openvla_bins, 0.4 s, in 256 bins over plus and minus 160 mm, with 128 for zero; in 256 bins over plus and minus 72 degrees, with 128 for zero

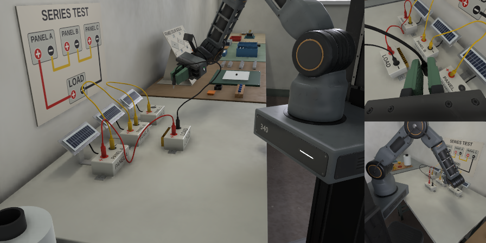R -19 -150 1091, -66 59 -46, -74 -43 51, 12. Base. Camera 427, -1 -93 -36

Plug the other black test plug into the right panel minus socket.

93 156 182 108 133 121 0 128 128 128
